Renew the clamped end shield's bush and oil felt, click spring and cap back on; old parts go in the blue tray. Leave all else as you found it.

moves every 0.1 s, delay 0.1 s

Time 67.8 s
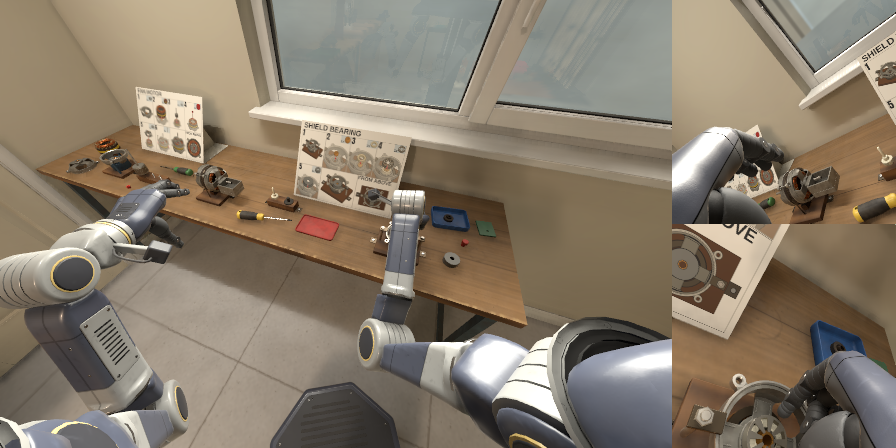C548 R553640369498600498560503580016t515525625i516569626m506543573r490540565l479539559e524624281 L414589337498584554503554416096t515512623i521394624m504394625r487393622l472396602e420629253

Rt500502500i500497500m500500501r500500501
Rt500503499i500497499m500501500r499500500
Rt500507498i500492498m500500498r500500498l500501499
Rt500501500i500499500m500501500r499500500l500501500
R501500499t500503499i500497499m500500499r500500499
R501503499t500498501i500503501m500500501r500500501l500500501
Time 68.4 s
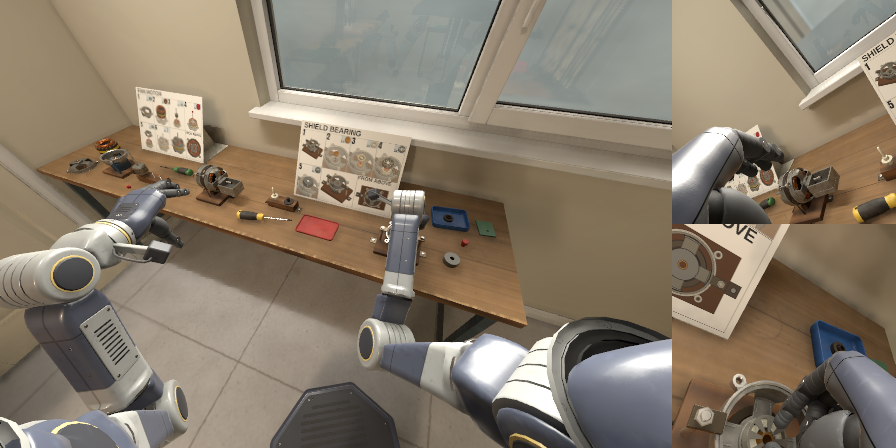C548 R553640369498600498560503580004t515533623i516560624m506544573r490540565l479539559e524624281 L414589337498584554503554416096t515512623i521394624m504394625r487393622l472396602e420629253

R500506499t500504499i500497499m500500499r500500499l500500499
R500507499t500499501i500502501m500500501r500500501l500499500
R501507499t500504499i500496499m500500499r500500499l501500499
R500509498t499497501i499503501m500500501r500500501l501500501
R500511498t499496501i499504502
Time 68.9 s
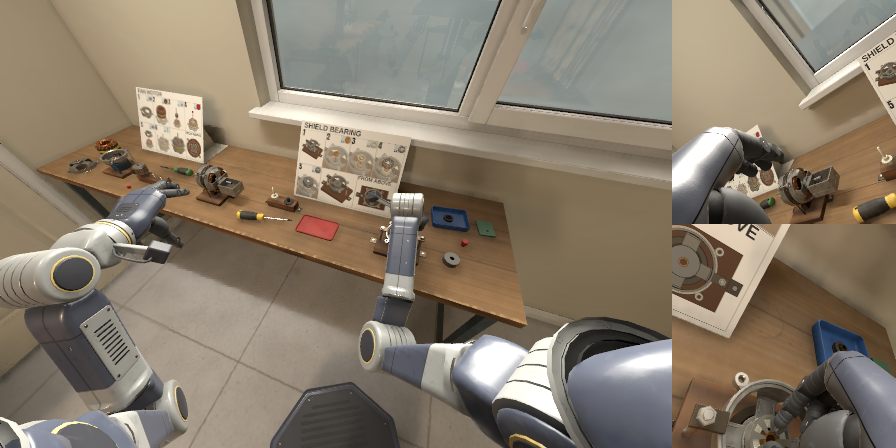C547 R554642369499600499560502580003t515533624i516560624m507544573r490540565l478539559e525625280 L414589337498584554503555416096t515512623i521394624m504394625r487393622l472396602e420629253

Rt500495501i499505502l500500501
hold
Rt500496501i499506502
Ri499507502
Rt500496501i498508502
hold
R500508498t500492501i498513502
R501496498498501501500t501482500i499524501
